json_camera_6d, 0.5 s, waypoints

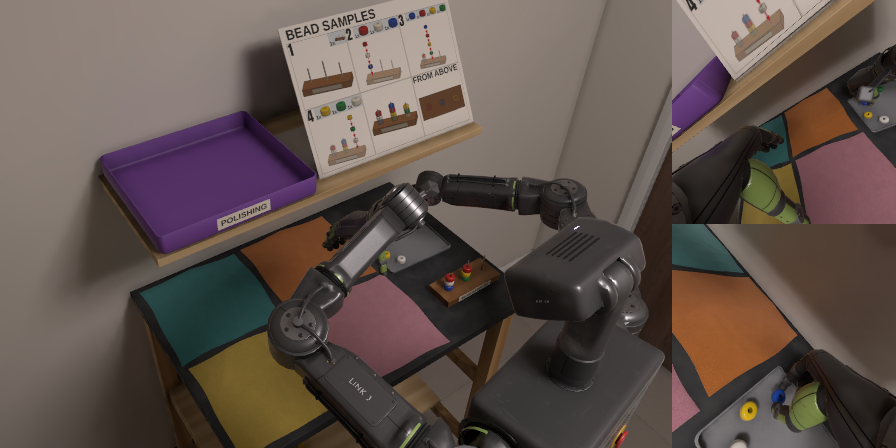R 117 34 1638, -2 76 65, -81 -39 44, 8, tips 15 30 124, 16 62 126, 7 44 64, -10 41 57, -21 41 52. L 50 63 1292, -2 76 65, 71 46 -53, 96, tips 15 12 123, 21 -106 124, 4 -106 125, -13 -107 122, -28 -104 102. Base. Camera 1119, 2 -76 -65
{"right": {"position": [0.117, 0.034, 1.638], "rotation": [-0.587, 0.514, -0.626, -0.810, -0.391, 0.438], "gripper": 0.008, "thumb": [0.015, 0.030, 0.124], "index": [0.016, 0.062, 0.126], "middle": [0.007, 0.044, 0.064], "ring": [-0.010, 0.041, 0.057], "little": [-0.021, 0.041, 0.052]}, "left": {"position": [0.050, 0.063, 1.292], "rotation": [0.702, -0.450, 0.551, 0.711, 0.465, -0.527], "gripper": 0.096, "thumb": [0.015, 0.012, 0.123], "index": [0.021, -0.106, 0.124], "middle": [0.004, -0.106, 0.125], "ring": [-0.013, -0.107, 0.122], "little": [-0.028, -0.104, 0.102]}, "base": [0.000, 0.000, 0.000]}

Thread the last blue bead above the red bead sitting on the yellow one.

{"right": {"position": [0.140, 0.014, 1.601], "rotation": [-0.610, 0.501, -0.614, -0.792, -0.406, 0.456], "gripper": 0.000, "thumb": [0.016, 0.042, 0.121], "index": [0.017, 0.050, 0.122], "middle": [0.007, 0.045, 0.063], "ring": [-0.010, 0.043, 0.056], "little": [-0.021, 0.042, 0.051]}, "left": {"position": [0.050, 0.063, 1.292], "rotation": [0.702, -0.450, 0.551, 0.711, 0.465, -0.527], "gripper": 0.096, "thumb": [0.015, 0.012, 0.123], "index": [0.021, -0.106, 0.124], "middle": [0.004, -0.106, 0.125], "ring": [-0.013, -0.107, 0.122], "little": [-0.028, -0.104, 0.102]}, "base": [0.000, 0.000, 0.000]}
